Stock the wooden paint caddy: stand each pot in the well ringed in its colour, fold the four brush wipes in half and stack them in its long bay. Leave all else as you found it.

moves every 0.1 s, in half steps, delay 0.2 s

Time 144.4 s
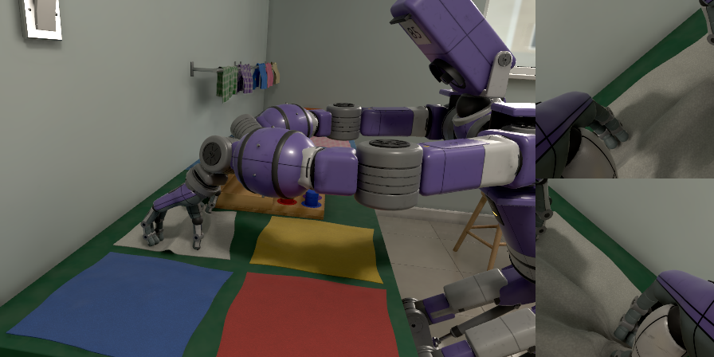C517 R467594475500600500400500502010t515535624i521560625m504559625r487554622e555541514 L460594430500600500596500473070t515496624i521411626m504411625r487410622e548540385

Rt500473500i500526500m500522500r500528499
Rt500478498i500521498m500522498
Rt500491499m500516498r500511498
Rt500498499i500502499m500513498
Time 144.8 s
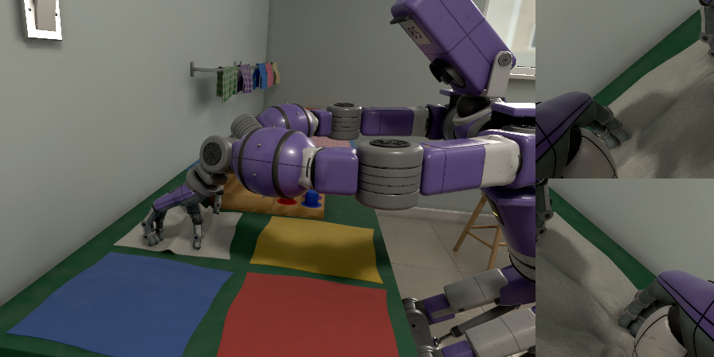C517 R467594475500600500400500502056t515511625i521583627m504581626r487580623e555541514 L460594430500600500596500473070t515496624i521411626m504411625r487410622e548540385

Rt500502500i500498500m500505499
Rt500505501i500497501m500497501r500497500
Rt500510501i500494501m500492502r500496500
Rt500511500i500494500m500492501r500496500
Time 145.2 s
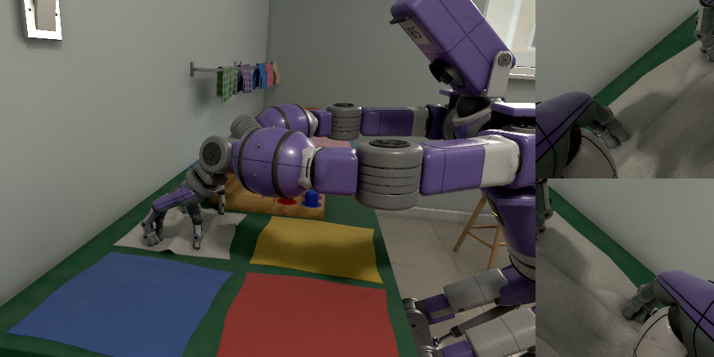C517 R467594475500600500400500502077t515503624i521592625m504597624r487590621e555541514 L460594430500600500596500473070t515496624i521411626m504411625r487410622e548540385

Rt500510500i500495500
Rt500505500i500497500m500495500r500497500
Rt500502500i500497500m500495500r500494500
hold
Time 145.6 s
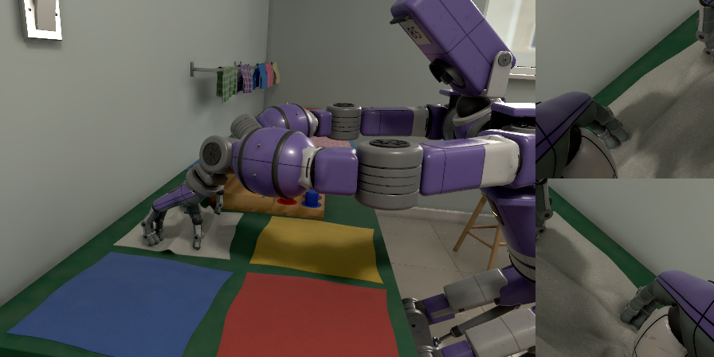C517 R467594475500600500400500502059t515513625i521585626m504589625r487586621e555541514 L460594430500600500596500473070t515496624i521411626m504411625r487410622e548540385

Rt500500499m500497500r500496500
Ri500499500m500497500r500497500
Rr500497500
Ri500499500
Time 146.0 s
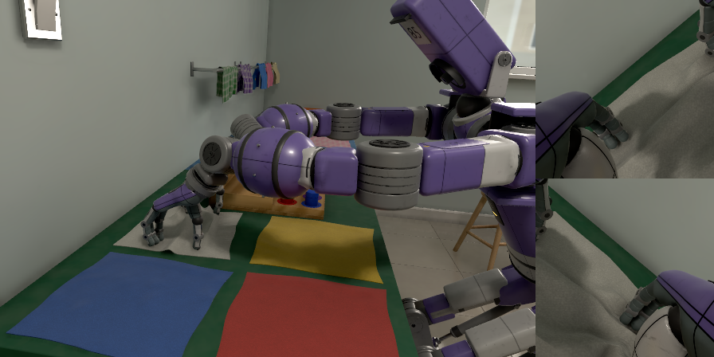C517 R467594475500600500400500502054t515514624i521582626m504584625r487580621e555541514 L460594430500600500596500473070t515496624i521411626m504411625r487410622e548540385

Rt500501500m500498500r500498500
hold
hold
Ri500499500r500499500
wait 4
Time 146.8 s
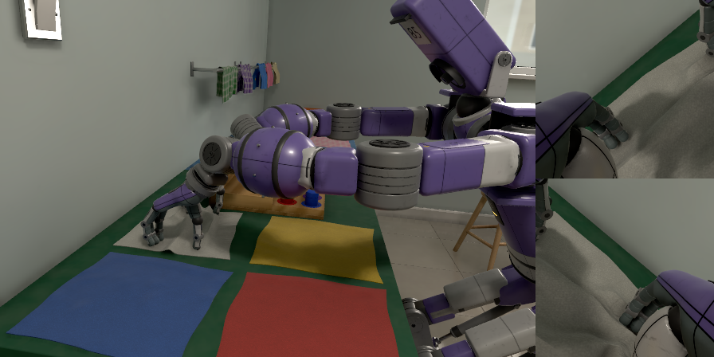C517 R467594475500600500400500502052t515514624i521581626m504582625r487576621e555541514 L460594430500600500596500473070t515496624i521411626m504411625r487410622e548540385

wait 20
R502502500t500498501i500502500m500501500r500502501 L502500500t500506500i500494500m500494500r500494500
R506502499t500488501i500511501m500510501r500513502 Lt500511500i500489500m500489500r500489500
R508502499t500477500i500518501m500520501r500524501 L504500498t500515499i500486499m500485501r500486500
R508502499t500476498i500518499m500522500r500525499 L504502498i500490498m500489500r500491500
R508502499t500482496i500513497m500521498r500517498 L504502498r500494500
R506502499t500493498m500516498
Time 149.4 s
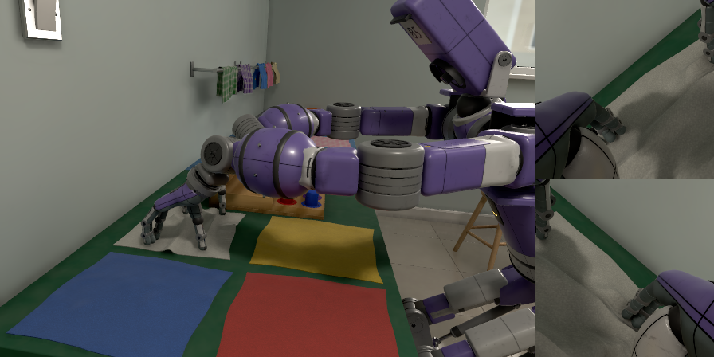C517 R468594474500600500400500502082t515498625i521596627m504593626r487595623e555541515 L461594430500600500596500473096t515509624i521397625m504397626r487397622e548540385

R506502501t500498500m500510498 L502500500
R508500499 L504500500m500499500
R508500499m500498500
R508500499i501505498m500495501 L504500498
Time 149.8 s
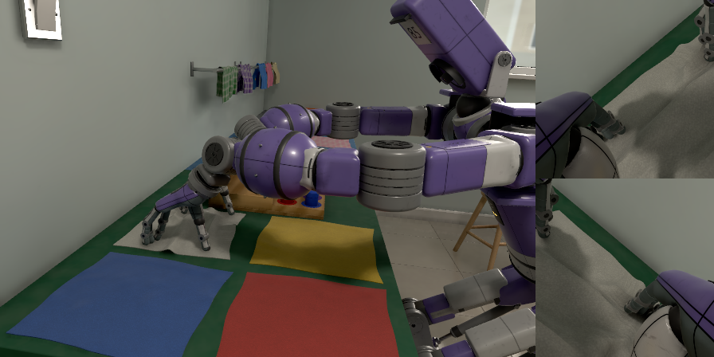C517 R469594474500600500400500502096t515486623i521602625m504612624r487606622e555541517 L462594430500600500596500473096t515512623i521398626m504394625r487393622e549540384

R508500499i500504498m500494501 L504500498
R508500499 L504500498
R508500499i500504499 L504500500
R506500499
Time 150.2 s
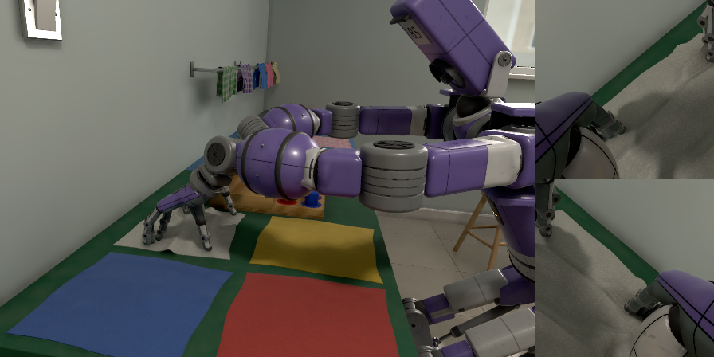C517 R471594474500600500400500502096t515487623i521602625m504608625r487606622e556541520 L463594430500600500596500473096t515512623i521399626m504393625r487393622e549540383

R508500499 L504500500
R508500499 L504500498
hold
hold
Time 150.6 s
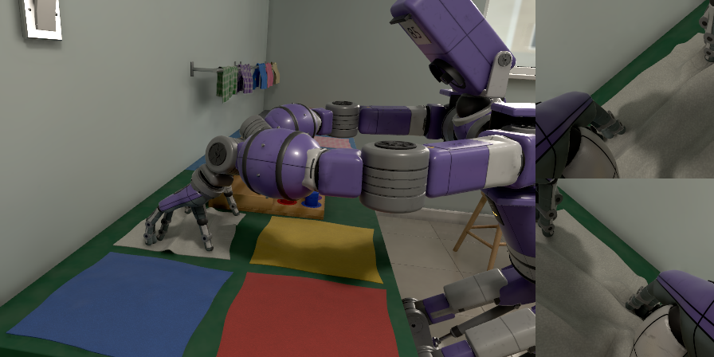C517 R473594474500600500400500502096t515487623i521606624m504607625r487606622e556540521 L463594430500600500596500473096t515512623i521399626m504393625r487393622e550540383

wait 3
R500500500500500502500 L500500500502500502500
R502500500499500506500 L502498500501500506500
R502500500501500506500 L502498500501500506500
R502502498502500504500 L502500500
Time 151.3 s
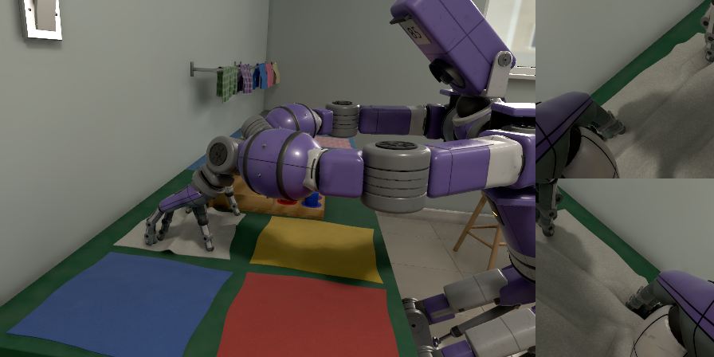C517 R473594474500600500400500502096t515487623i521606624m504607625r487606622e556540522 L463594430500600500596500473096t515512623i521399626m504393625r487393622e550540382

R504502498 L502502498500500502500
R508502499500500502500 L504502498
R512500499t501500500 L506502499
R514502498 L508502499
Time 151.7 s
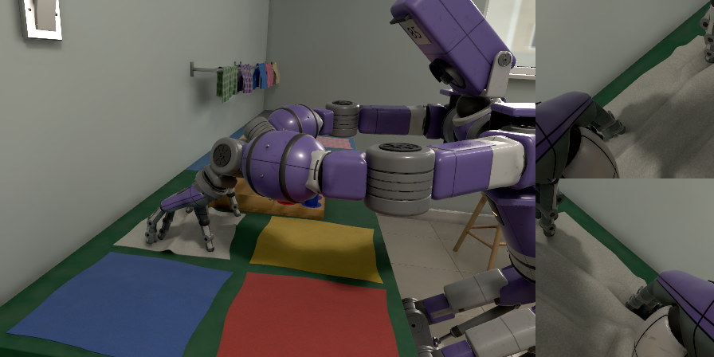C517 R473594474496600501400496502096t514488623i521606624m504606625r487606622e556540524 L464594430496600501596504473096t515512623i521399626m504393625r487393622e551541380

R514502498 L508502499
R512502497t501498499 L508500499t500501500
R512502497t501497499 L508500499
R512502497 L508500497
